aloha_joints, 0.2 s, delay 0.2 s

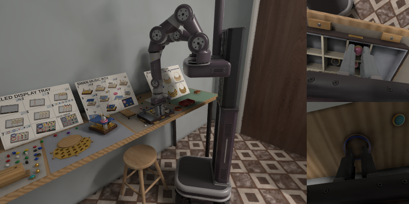R joints 29 68 19 72 0 20 9, 446 -401 39, 1 0 -100, 62 79 0, 18. L joints -3 29 79 73 -8 -1 -27, 306 176 34, -1 0 -100, 62 79 -1, 16. Torso joints 898. Base. Camera 97 1113 497, 24 -90 -36, -97 -22 -7
[-0.048, 0.499, 1.385, 1.276, -0.146, -0.013, -0.472, 0.17, 0.504, 1.189, 0.328, 1.260, 0.002, 0.356, 0.158, 0.19, 0.898, 0.000, 0.000, 0.000]

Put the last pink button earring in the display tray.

[-0.049, 0.525, 1.412, 1.220, -0.138, -0.013, -0.478, 0.10, 0.504, 1.189, 0.328, 1.260, 0.002, 0.356, 0.158, 0.19, 0.898, 0.000, 0.000, 0.000]
